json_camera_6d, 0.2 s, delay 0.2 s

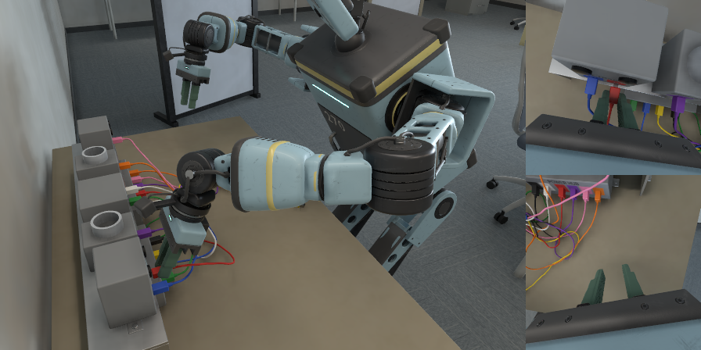R -232 -225 1275, -21 92 33, -69 -38 62, 32. L -183 169 755, -41 85 33, -40 -49 77, 16. Base. Camera 680, 0 -85 -53
{"right": {"position": [-0.232, -0.225, 1.275], "rotation": [-0.696, 0.098, -0.711, -0.686, -0.382, 0.619], "gripper": 0.032}, "left": {"position": [-0.183, 0.169, 0.755], "rotation": [-0.820, -0.184, -0.542, -0.401, -0.491, 0.773], "gripper": 0.016}, "base": [0.000, 0.000, 0.000]}

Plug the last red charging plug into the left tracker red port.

{"right": {"position": [-0.232, -0.225, 1.275], "rotation": [-0.696, 0.098, -0.711, -0.686, -0.382, 0.619], "gripper": 0.032}, "left": {"position": [-0.198, 0.173, 0.749], "rotation": [-0.819, -0.185, -0.542, -0.401, -0.491, 0.773], "gripper": 0.008}, "base": [0.000, 0.000, 0.000]}
